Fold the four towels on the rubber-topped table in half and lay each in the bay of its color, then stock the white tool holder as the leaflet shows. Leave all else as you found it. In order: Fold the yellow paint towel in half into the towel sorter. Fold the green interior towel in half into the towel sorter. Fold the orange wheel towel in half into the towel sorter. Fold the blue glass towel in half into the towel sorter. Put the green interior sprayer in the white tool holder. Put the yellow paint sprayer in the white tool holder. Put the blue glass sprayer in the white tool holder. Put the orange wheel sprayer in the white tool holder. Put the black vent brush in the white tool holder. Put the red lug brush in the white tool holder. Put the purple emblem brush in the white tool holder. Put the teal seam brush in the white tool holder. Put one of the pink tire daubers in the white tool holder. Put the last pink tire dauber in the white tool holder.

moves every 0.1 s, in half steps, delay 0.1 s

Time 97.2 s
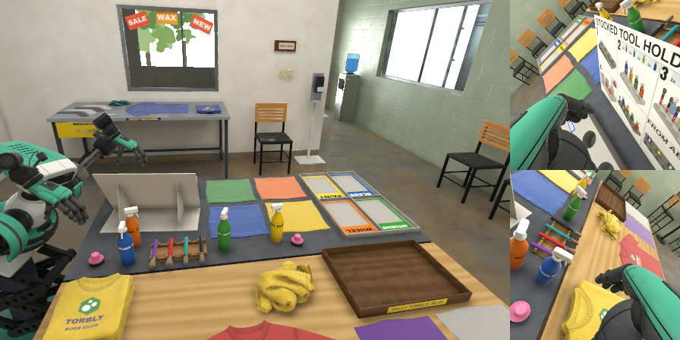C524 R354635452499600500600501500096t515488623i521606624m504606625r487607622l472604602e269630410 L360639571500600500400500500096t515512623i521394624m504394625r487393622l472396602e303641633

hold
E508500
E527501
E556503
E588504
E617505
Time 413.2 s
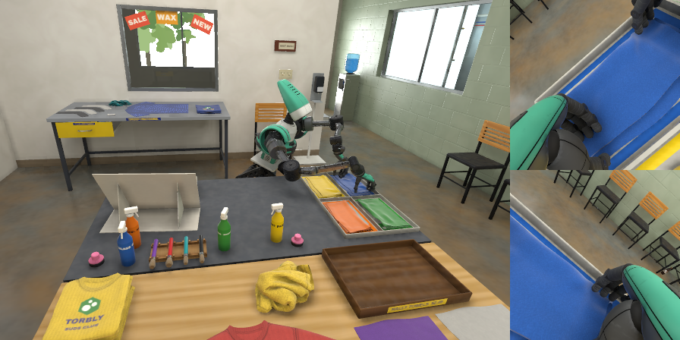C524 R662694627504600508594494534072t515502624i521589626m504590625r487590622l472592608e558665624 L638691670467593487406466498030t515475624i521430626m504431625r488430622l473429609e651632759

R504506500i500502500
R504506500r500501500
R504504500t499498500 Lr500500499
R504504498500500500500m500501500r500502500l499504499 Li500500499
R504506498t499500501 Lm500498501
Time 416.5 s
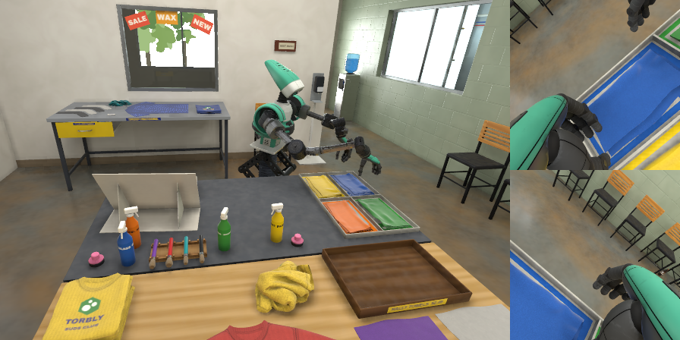C524 R664668627502600507594495534078t515500624i521594625m504594625r487594622l472595607e566641640 L638664670467593487406466498030t515475624i521431625m504431625r488431622l473429609e638630759

L500496500
R498496501
hold
Rt500497500i500504501m501502500r500493499l500498501
Rt500492499i501508500m502506500r500470492l502482504
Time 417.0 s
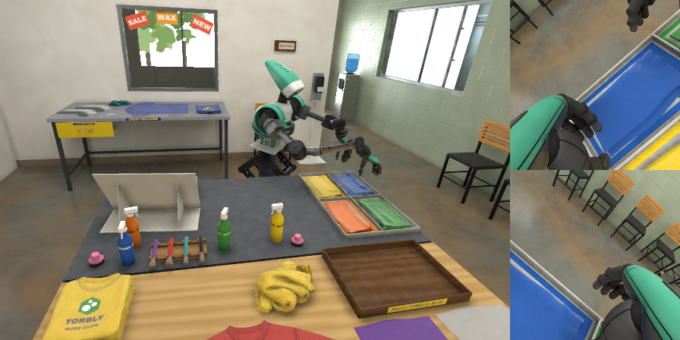C524 R664668627502600507594495534078t515500624i521594625m504594625r487594622l472595607e566641640 L638664670467593487406466498030t515475624i521431625m504431625r488431622l473429609e638631759

Rt501490499i502509499m502510500r502452470l506454493
Rt501491499i502507499m502510500r503458454l507447466
Rr503480457l504468451
Rl501492465
Rl499503486
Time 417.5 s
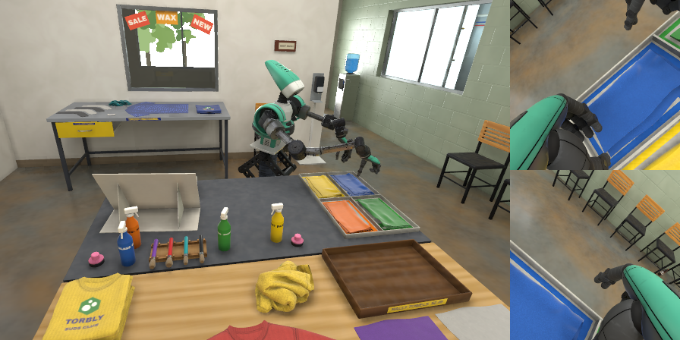C524 R664668627502600507594495534096t515488623i523606624m506606625r490540576l479537575e566641640 L638664670467593487406466498030t515475624i521431625m504431625r488431622l473429609e638631759

Rr500500498l500501496
Rr500500498
Rl501500498
Lt500503500i500496501m500499500
Lt499513502i500485503m500491502r500507497l501503499
Lt500525501i501473501m501478502r501526478l504519492
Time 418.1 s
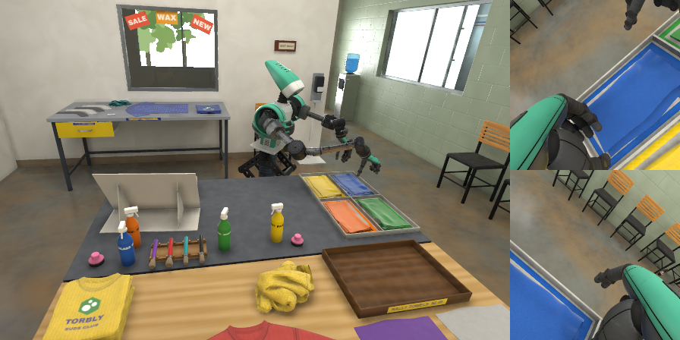C524 R664668627502600507594495534096t515488623i523606624m506606625r490540566l479539559e566641640 L638664670467593487406466498033t515477625i522428626m504430625r488431622l473429609e638631759

Lt500530498i502472498m502470500r502528461l506530475
Lt500524497i502481497m502474498r499517454l505526459
Li501490497r501504469l502512464
Lt500505499r501500489l500502478
Lr501500498l500499492
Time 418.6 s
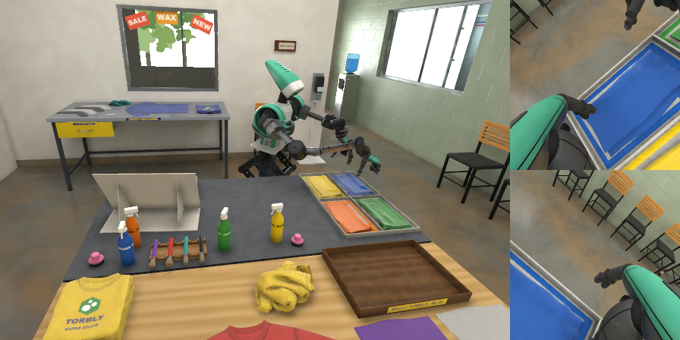C524 R664668627503600507594495534096t515488623i523606624m506606625r490540566l479539559e566641640 L638664670467593487406466498096t515512623i523397625m506395625r490460569l479462565e638631759

Lr500500498l500499497
Lr500499497 E499499
Lr500500498 E487497
Lr500500499 E461492
E427486
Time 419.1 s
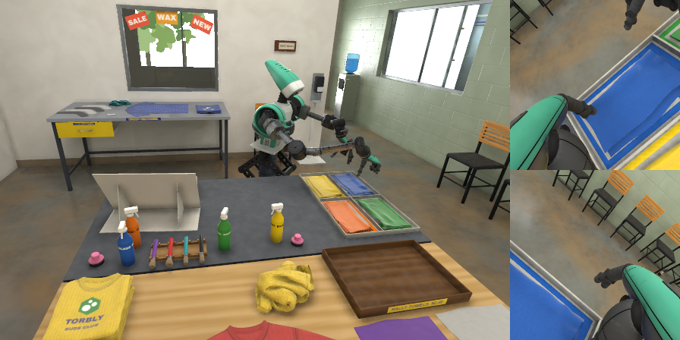C524 R664668627502600507594495534096t515488623i523606624m506606625r490540566l479539559e566641640 L638664670467593487406466498096t515512623i523398625m506394625r490460566l478461560e638631759

E395480
E373476
E364474
E371475
E392479
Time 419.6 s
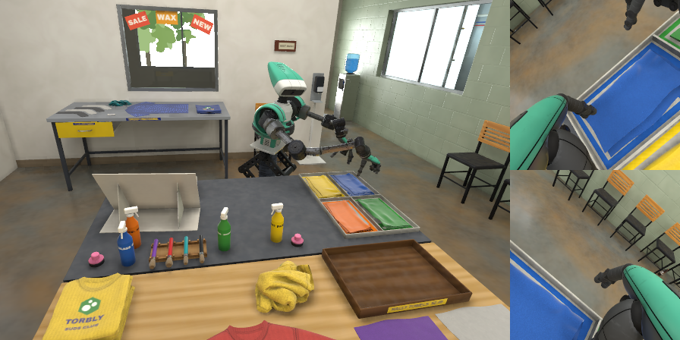C524 R664668627503600507594495534096t515488623i523606624m506606625r490540566l479539559e566641640 L638664670467593487406466498096t515512623i523398625m506394625r490460566l478461560e638631759

E426486
hold
hold
R498498500502500500500
hold
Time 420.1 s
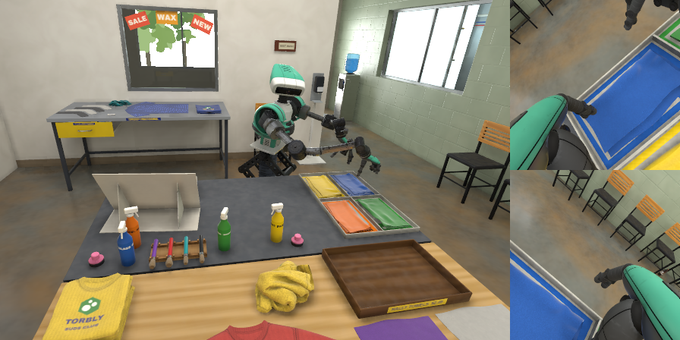C524 R664668627502600507594495534096t515488623i523606624m506606625r490540566l479539559e566641640 L638664670467593487406466498096t515512623i523398625m506394625r490460566l478461560e638631759

hold
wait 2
B499499501
B495497502
B489492504
B482488506
